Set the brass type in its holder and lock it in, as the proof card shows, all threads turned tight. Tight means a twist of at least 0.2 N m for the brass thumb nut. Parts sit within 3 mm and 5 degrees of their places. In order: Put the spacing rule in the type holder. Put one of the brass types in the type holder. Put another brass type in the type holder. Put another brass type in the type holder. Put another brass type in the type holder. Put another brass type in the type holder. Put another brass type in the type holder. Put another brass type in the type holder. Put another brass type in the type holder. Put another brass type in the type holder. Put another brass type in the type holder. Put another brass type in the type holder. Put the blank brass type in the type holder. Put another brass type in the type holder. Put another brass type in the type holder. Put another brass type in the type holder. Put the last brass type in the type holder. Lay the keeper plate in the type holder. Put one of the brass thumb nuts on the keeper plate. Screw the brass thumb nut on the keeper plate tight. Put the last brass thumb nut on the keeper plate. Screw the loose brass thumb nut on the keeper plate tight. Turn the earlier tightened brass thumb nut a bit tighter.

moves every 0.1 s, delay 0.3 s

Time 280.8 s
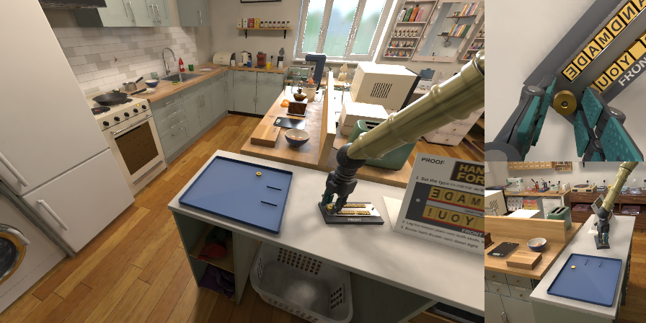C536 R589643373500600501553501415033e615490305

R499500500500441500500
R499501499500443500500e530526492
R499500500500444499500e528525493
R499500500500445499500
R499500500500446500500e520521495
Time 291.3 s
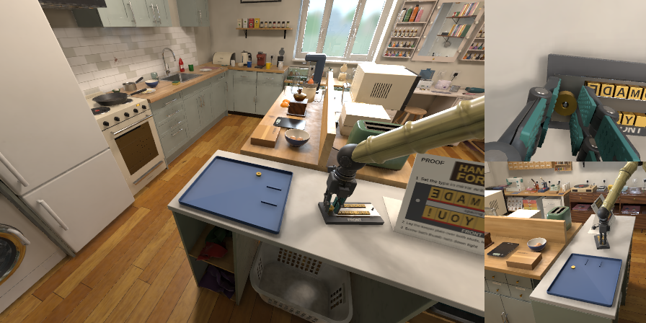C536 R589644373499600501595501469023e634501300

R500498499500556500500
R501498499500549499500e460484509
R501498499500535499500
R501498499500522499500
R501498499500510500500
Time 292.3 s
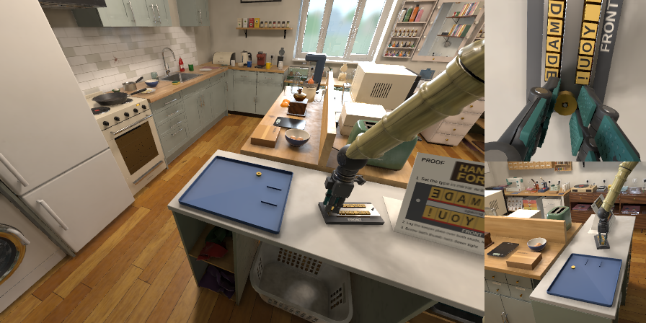C536 R589644373499600502479502402023e604486307

hold
R500500500500500500500
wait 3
R500499499500500500513
hold
hold
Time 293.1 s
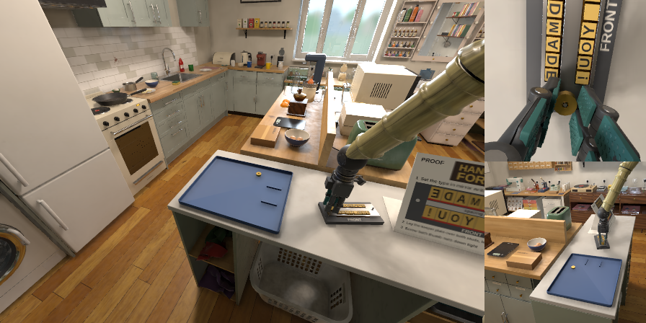C536 R589644373499600502478502403023e604486308

R499500500
hold
R500497500499499499500
R501493500498498499500
R500488500
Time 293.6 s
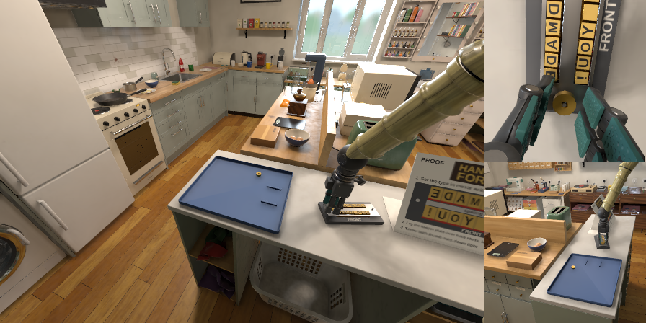C536 R589644373499600502478502403036e604486308

R499485500
R496485503500499500500
R492488507500497500500
R483494516500492500500e499504507
R473499526500487500500e496511516
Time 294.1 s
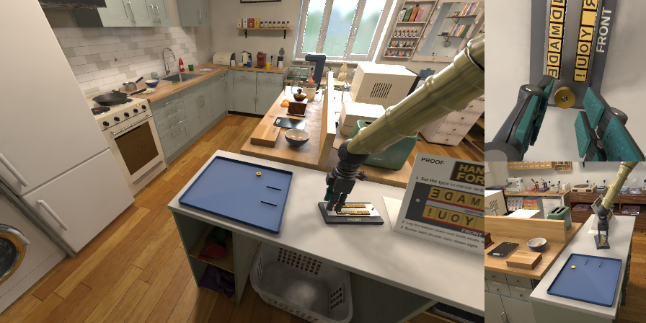C536 R589638373500600500480500402036e604484305

R462501536500482500500e490516525
R453501543500479500500e486520530
R448500547500477500500e484522533
R447500548500476500500e483525534
R448500548501477501500
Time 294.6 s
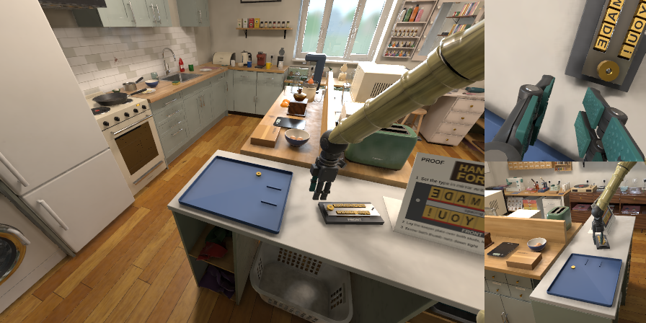C536 R575636387500600500502500400036e601487310

R449501546501477501500
R452500541501479501500
R457500537501482501500e482525525
R463500532501484501500e485524522
R469500528501486500500e485521518
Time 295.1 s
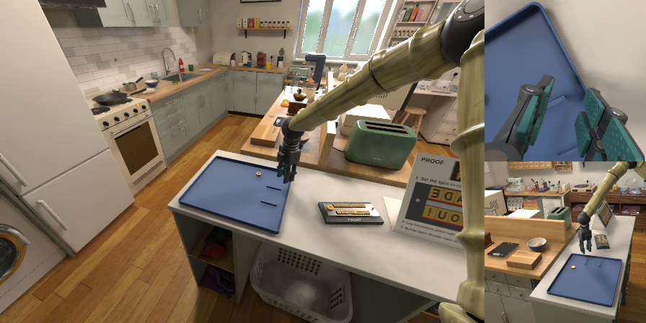C536 R548636412500600500544499410036e591500329

R473500523501488500500e485517515
R477500519501490500500
R482502515500492501500
R485506513500494501500
R489512510501495500500
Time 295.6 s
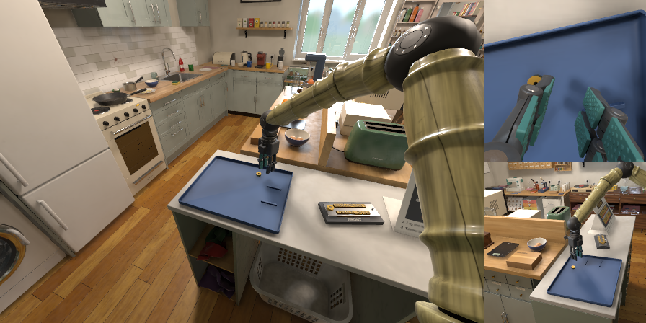C536 R530636428500600500566500425036e581513340

R491514507501496500500
R494512504
R497507502500499500500
R499503501
R499501500
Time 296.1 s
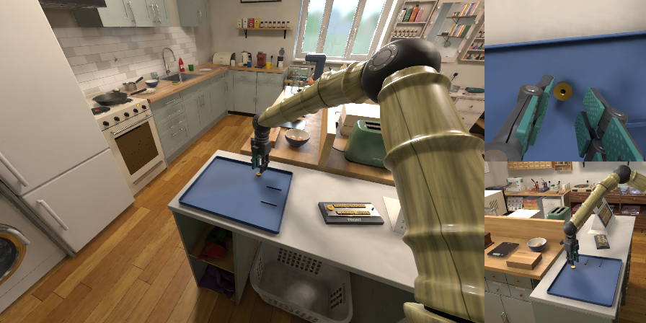C536 R523641433500600500574500432036e576520345

hold
hold
hold
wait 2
R500500500
hold
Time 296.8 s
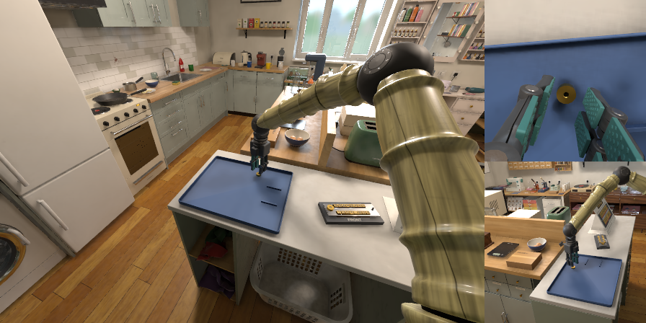C536 R523643434500600500574500433036e575522346

hold
R501501500
R501503499
R500508499
R500512500501500500500
R500514500e502508504
R500513500
R500509500
R500505499
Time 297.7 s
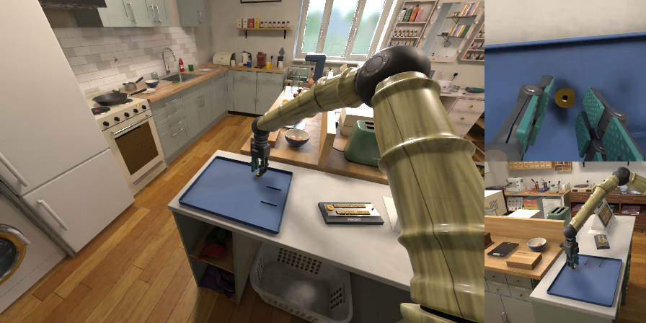C536 R523646434500600500574500433036e574523347

hold
hold
R500499500500500500483
hold
R499500500
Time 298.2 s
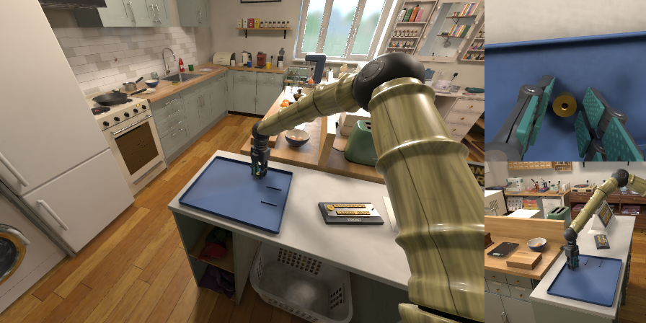C536 R523650434500600501574500433036e575526349

hold
hold
R500500500500500500494
hold
hold
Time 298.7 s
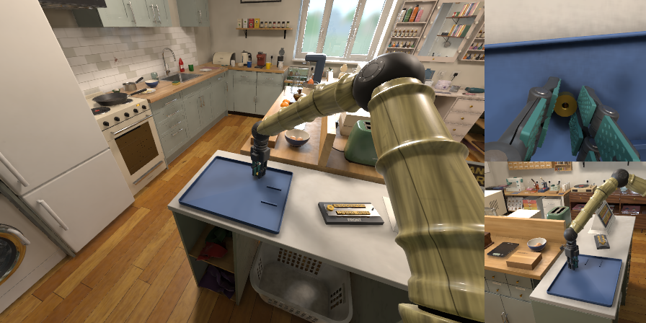C536 R523650434500600501574500433023e575526349

R500498500
R500495500
R500487500
R500479499
R500473499
R502472498499499500500
